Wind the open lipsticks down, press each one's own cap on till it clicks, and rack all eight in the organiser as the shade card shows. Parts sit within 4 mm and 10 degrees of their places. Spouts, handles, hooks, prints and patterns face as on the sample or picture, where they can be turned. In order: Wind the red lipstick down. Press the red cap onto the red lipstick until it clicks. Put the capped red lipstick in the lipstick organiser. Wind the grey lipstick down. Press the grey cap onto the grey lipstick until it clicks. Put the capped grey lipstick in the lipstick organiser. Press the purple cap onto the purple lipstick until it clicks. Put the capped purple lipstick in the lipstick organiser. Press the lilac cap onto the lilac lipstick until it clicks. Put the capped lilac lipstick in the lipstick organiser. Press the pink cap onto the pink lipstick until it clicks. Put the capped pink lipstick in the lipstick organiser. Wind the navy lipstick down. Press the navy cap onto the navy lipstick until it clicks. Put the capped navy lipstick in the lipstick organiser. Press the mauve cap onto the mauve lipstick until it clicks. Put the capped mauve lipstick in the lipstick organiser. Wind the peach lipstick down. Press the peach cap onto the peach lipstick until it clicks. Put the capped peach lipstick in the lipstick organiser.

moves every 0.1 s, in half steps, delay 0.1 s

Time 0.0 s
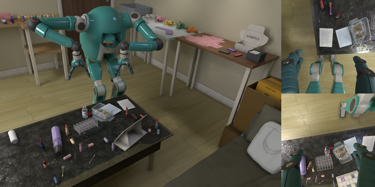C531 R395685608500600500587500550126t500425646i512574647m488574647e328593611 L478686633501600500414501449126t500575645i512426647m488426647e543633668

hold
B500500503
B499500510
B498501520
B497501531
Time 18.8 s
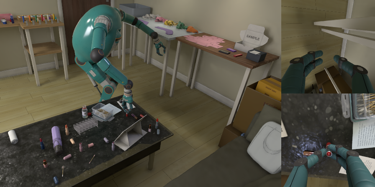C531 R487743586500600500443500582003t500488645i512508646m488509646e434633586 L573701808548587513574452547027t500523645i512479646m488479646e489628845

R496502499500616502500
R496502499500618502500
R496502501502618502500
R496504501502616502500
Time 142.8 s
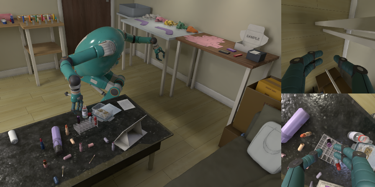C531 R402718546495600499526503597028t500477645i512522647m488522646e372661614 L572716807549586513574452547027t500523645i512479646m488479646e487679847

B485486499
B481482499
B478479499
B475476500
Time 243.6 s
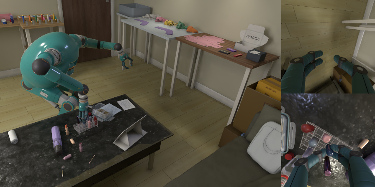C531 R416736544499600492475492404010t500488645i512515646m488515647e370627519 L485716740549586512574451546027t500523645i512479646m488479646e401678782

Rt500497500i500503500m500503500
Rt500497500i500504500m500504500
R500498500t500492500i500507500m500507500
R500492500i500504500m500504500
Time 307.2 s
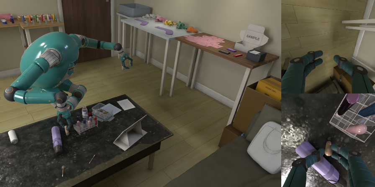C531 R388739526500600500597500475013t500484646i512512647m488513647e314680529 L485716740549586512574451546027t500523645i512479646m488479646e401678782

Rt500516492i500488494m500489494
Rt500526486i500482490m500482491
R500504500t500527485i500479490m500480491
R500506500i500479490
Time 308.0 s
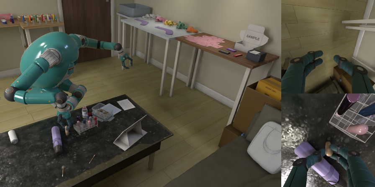C531 R388740526501600500597499476007t500487644i512511646m488510646e314681529 L485716741549586512574451546027t500523645i512479646m488479646e401678782

R496522501
R496524501
R496526499
R496522499
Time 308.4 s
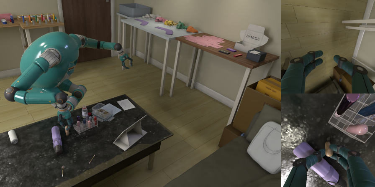C531 R388741526501600499597499475006t500487644i512511646m488510645e314681529 L485716741549586512574451546027t500523645i512479646m488479646e401678782

R494512501
R494502501
R496494501
R498484500
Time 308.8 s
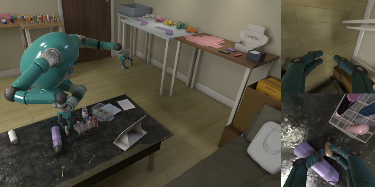C531 R388740526500600500597500475007t500487644i512511646m488510645e314681529 L485716740549586512574451546027t500523645i512479646m488479646e401679782

R500478500
R500480500
R500486500
R500490500
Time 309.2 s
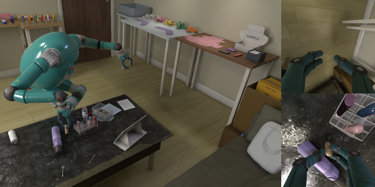C531 R388736526500600500597500475007t500487644i512511646m488510645e314679528 L485716740549586512574451546027t500523645i512479646m488479646e401678782

hold
hold
hold
R500492500t500520490i500482492m500485493
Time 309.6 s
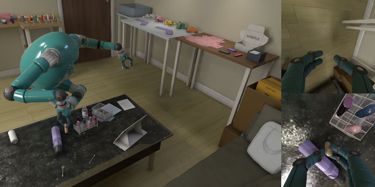C531 R388735526500600500597500475007t500487644i512511646m488510645e314679528 L485716740549586512574451546027t500523645i512479646m488479646e401678782

R502476500t500517493i500484494m500487495
R506448501500502500500t500514494i500486495m500489496
R513422505500508500500t500513495i500487495m500490496e515456474
R533410510498520498500t500512495i500488495m500491496e532432461
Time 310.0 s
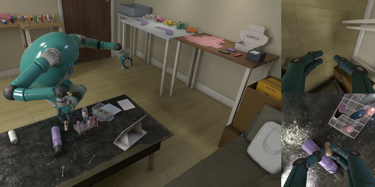C531 R390725526500600500596500472008t500486644i512512647m488510646e315674525 L485716740549586512574451546027t500523645i512479646m488479646e401678782

R555412519497530495500t500511496i500489496m500492497e555434458
R577434525497542495500i500490496m500493497e575454459
R588462529499550494500t500510496e592464467
R583508526499548494500
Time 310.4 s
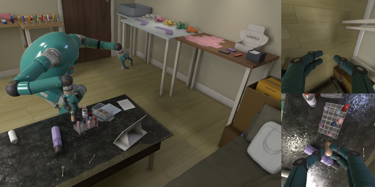C531 R406710532504600497583495445008t500486645i512512647m488510646e331662516 L485716740549586512574451546027t500523645i512479646m488479646e401678782

R565548521499540494500i500491496m500494498
R537556511499524496500
R513542505
R502524500
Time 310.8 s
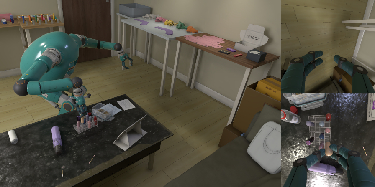C531 R415720535506600495571492430009t500486645i512512647m488510646e340660514 L485716740549586512574451546027t500523645i512479646m488479646e401678782

R500508500
hold
hold
R500506500502502500500
R500510500504504501500
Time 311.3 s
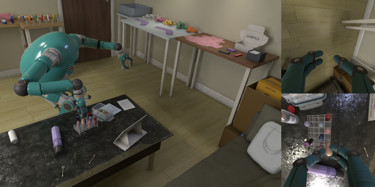C531 R415721535507600495571492430009t500486645i512512647m488510646e340661515 L485716740549586512574451546027t500523645i512479646m488479646e401678782

R500512500504502501500
R500512500
R500516500
R498520500
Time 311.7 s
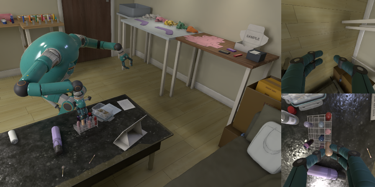C531 R415724535506600497570494429009t500486645i512512647m488510646e340662515 L485716740549586512574451546027t500523645i512479646m488479646e401678782

R500524500
R500526500
R500526500
R500528500
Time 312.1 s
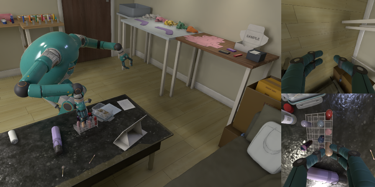C531 R415729534506600497570494429009t500486645i512512647m488510646e340663515 L485716740549586512574451546027t500523645i512479646m488479646e401678782

R500526500
R500522500
R500514500
hold
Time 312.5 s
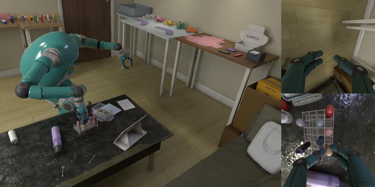C531 R414735535506600497570494429009t500486645i512512647m488510646e341665515 L485716740549586512574451546027t500523645i512479646m488479646e401678782

hold
R500498500t500507497i500494498m500495498
Rt500502499i500498499m500498499
Rt500499500i500501500m500501500
